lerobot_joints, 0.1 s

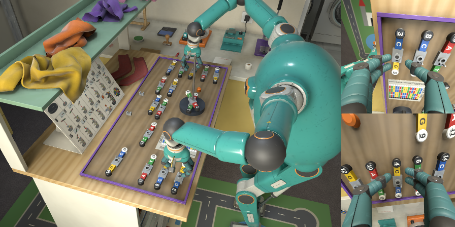R joints 119 77 -107 110 95 -69 59, 489 -277 64, 5 -8 -100, 100 -6 5, 29, tips 0 -23 146, 12 22 147, -12 23 146. L joints 87 112 -81 122 -75 67 28, 359 405 68, -4 -11 -99, 100 2 -4, 29, tips 0 24 145, 12 -22 146, -12 -22 147. Torso joints 418. Base. Camera 185 1049 930, 23 -72 -66, -95 -30 0
{"right_j1.pos": 119.1, "right_j2.pos": 76.6, "right_j3.pos": -106.6, "right_j4.pos": 109.7, "right_j5.pos": 95.0, "right_j6.pos": -68.7, "right_j7.pos": 58.6, "right_grip.pos": 23, "right_thumb_x.pos": 0.0, "right_thumb_y.pos": -23.4, "right_thumb_z.pos": 145.5, "right_index_x.pos": 11.5, "right_index_y.pos": 22.4, "right_index_z.pos": 146.5, "right_middle_x.pos": -11.5, "right_middle_y.pos": 22.6, "right_middle_z.pos": 146.4, "left_j1.pos": 87.0, "left_j2.pos": 111.9, "left_j3.pos": -80.8, "left_j4.pos": 121.8, "left_j5.pos": -74.7, "left_j6.pos": 66.5, "left_j7.pos": 28.3, "left_grip.pos": 23, "left_thumb_x.pos": 0.0, "left_thumb_y.pos": 23.7, "left_thumb_z.pos": 145.4, "left_index_x.pos": 11.5, "left_index_y.pos": -22.1, "left_index_z.pos": 146.4, "left_middle_x.pos": -11.5, "left_middle_y.pos": -22.4, "left_middle_z.pos": 146.8, "t1.pos": 417.8, "forward.pos": 0.0, "left.pos": 0.0, "turn_left.pos": 0.0}

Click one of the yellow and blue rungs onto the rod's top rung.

{"right_j1.pos": 119.1, "right_j2.pos": 76.6, "right_j3.pos": -106.6, "right_j4.pos": 109.7, "right_j5.pos": 95.0, "right_j6.pos": -68.7, "right_j7.pos": 58.6, "right_grip.pos": 23, "right_thumb_x.pos": 0.0, "right_thumb_y.pos": -23.5, "right_thumb_z.pos": 145.5, "right_index_x.pos": 11.5, "right_index_y.pos": 22.5, "right_index_z.pos": 146.4, "right_middle_x.pos": -11.5, "right_middle_y.pos": 22.7, "right_middle_z.pos": 146.4, "left_j1.pos": 85.6, "left_j2.pos": 113.2, "left_j3.pos": -81.1, "left_j4.pos": 118.5, "left_j5.pos": -74.2, "left_j6.pos": 67.3, "left_j7.pos": 19.5, "left_grip.pos": 23, "left_thumb_x.pos": 0.0, "left_thumb_y.pos": 24.6, "left_thumb_z.pos": 145.7, "left_index_x.pos": 11.5, "left_index_y.pos": -22.4, "left_index_z.pos": 146.3, "left_middle_x.pos": -11.5, "left_middle_y.pos": -21.7, "left_middle_z.pos": 146.8, "t1.pos": 417.8, "forward.pos": 0.0, "left.pos": -0.1, "turn_left.pos": 0.0}
